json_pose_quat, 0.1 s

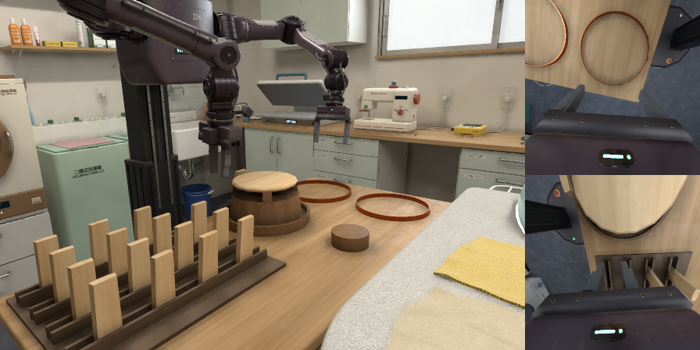R 396 -180 172, -11 1 -99, 99 -10 -11, 30. L 450 357 171, 1 -21 -98, -100 -4 0, 100. Base. Camera 1020 -853 401, -57 78 -26, 81 58 -3
{"right": {"position": [0.396, -0.180, 0.172], "rotation": [0.039, -0.739, -0.672, 0.037], "gripper": 0.030}, "left": {"position": [0.450, 0.357, 0.171], "rotation": [0.072, 0.717, -0.689, 0.078], "gripper": 0.100}, "base": [0.000, 0.000, 0.000]}

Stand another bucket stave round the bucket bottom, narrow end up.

{"right": {"position": [0.414, -0.235, 0.166], "rotation": [0.038, -0.739, -0.671, 0.037]}}
